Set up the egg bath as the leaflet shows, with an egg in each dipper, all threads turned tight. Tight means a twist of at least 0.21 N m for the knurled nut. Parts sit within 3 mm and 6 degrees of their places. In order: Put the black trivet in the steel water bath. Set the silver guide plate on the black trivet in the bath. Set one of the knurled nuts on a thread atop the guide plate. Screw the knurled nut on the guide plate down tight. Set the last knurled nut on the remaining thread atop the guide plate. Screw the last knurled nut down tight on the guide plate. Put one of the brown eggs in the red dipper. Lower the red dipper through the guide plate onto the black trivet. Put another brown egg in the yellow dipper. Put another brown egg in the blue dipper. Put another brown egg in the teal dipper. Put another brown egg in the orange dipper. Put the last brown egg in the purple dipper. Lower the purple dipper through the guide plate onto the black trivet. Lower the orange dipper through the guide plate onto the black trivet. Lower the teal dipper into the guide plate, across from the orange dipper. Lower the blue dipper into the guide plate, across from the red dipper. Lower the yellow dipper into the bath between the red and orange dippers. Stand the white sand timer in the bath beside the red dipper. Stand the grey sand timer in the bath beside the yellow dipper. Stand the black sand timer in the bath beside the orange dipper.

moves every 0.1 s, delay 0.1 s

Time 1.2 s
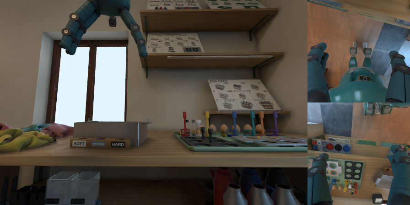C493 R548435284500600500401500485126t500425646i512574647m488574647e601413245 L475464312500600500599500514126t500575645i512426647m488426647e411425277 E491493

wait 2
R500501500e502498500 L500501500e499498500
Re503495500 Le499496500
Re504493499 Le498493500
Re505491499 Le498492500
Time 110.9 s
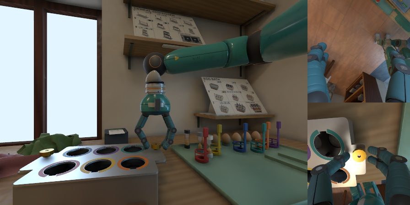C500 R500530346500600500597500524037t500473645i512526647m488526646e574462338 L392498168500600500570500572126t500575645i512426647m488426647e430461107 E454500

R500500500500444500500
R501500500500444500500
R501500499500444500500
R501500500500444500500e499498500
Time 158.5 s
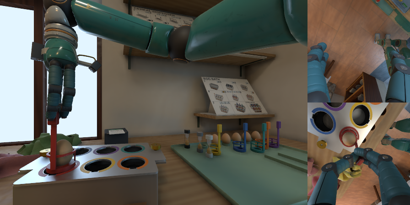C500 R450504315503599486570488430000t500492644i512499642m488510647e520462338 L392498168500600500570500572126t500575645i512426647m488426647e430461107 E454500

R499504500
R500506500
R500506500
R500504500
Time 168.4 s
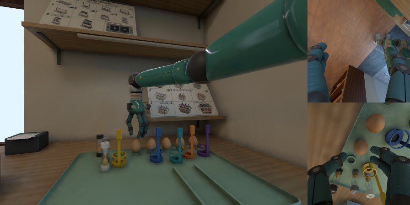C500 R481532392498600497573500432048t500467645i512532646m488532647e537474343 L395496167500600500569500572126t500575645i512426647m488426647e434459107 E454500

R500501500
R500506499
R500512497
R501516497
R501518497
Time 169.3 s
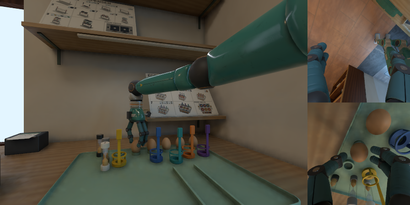C500 R481541390498600497573500431048t500467645i512532646m488532647e539478344 L395496167500600500569500572126t500575645i512426647m488426647e434459107 E454500

hold
Rt500504500i500496500m500495500
Rt500512500i500488500m500488500
Rt500501500i500499500m500499500
Rt500505499i500496499m500496499
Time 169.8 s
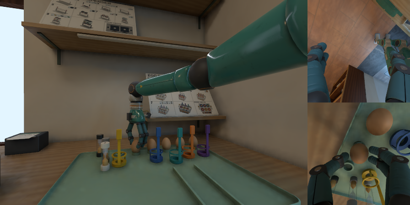C500 R481542391498600497573500432036t500473645i512526647m488526647e539478344 L395496167500600500569500572126t500575645i512426647m488426647e434459107 E454500

Rt500499500i500495500m500499500
Rt500500501i500495500m500499500
Rt500499500
Rt500502500i500500499m500498500
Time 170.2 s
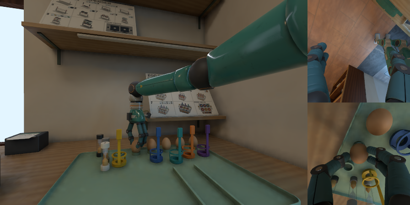C500 R481542391498600497573500431035t500472646i512524647m488525647e539478344 L395496167500600500569500572126t500575645i512426647m488426647e434459107 E454500

Rt500505499i500499499m500497499
Rt500504499
Rt500504499i500497500m500497499
Ri500496499m500497499
Rt500504499m500496499
Ri500496499
Rt500505499i500496499m500496499
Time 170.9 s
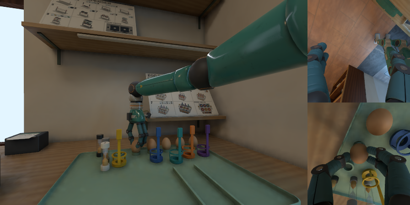C500 R481542391498600498573500431032t500474645i512524646m488524646e539478344 L395496167500600500569500572126t500575645i512426647m488426647e434459107 E454500

hold
hold
R499491500i500495499m500495499
R499482498500498500500t500506498
R498476489500490500500
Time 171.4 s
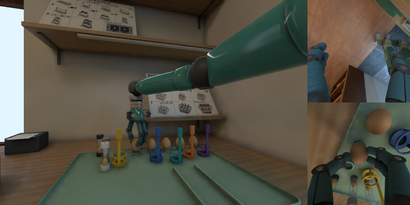C500 R481539391498600498573500432032t500474645i512523646m488523646e539478343 L395496167500600500569500572126t500575645i512426647m488426647e434459107 E454500

R495478478499481500500
R491485470499473500500t500507498i500494499m500495499
R488495465499468500500m500494499
R483500466499465500500e499497500
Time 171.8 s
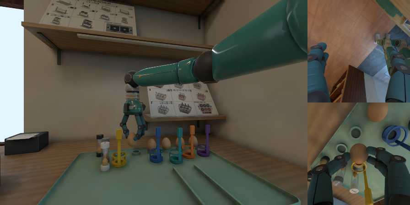C500 R478532380499600497591500458032t500475645i512523646m488523646e543473344 L395496167500600500569500572126t500575645i512426647m488426647e434459107 E454500

R478501469498466500500e489498499
R479501475498472500500
R484501482499480500500
R492500491499489500500
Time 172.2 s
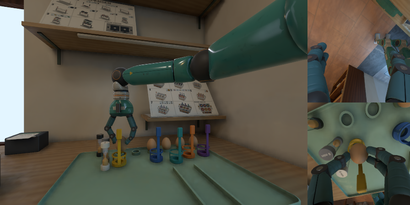C500 R470532368500600495600500501031t500475645i512523646m488523647e540473344 L395496167500600500569500572126t500575645i512426647m488426647e434459107 E454500

hold
R500500500
hold
R500501500
R501505500
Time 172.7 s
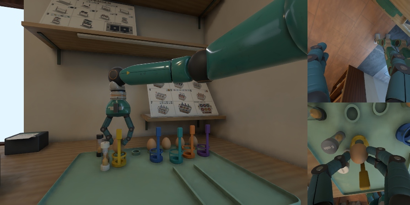C500 R469532367501600495600500508031t500475645i512523646m488523647e538473343 L395496167500600500569500572126t500575645i512426647m488426647e434459107 E454500

R502511500
R502514501
R501515501
R500512500
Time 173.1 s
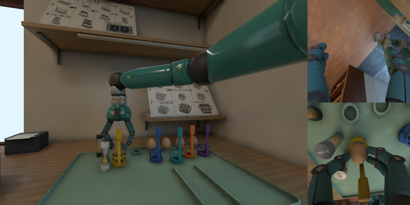C500 R469537367501600494600500508031t500475645i512523646m488523647e539475344 L395496167500600500569500572126t500575645i512426647m488426647e434459107 E454500

R500509499
R499504500
hold
R500500500
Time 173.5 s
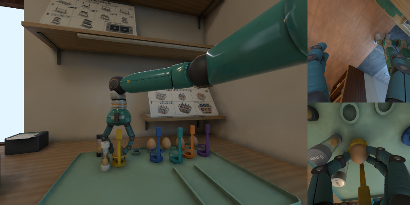C500 R469540367501600494600500508031t500475645i512523646m488523647e538476344 L395496167500600500569500572126t500575645i512426647m488426647e434459107 E454500

hold
hold
Rt500505499i500496499m500496499
Rt500502500i500499500m500499500
Rt500499500i500501500m500501500
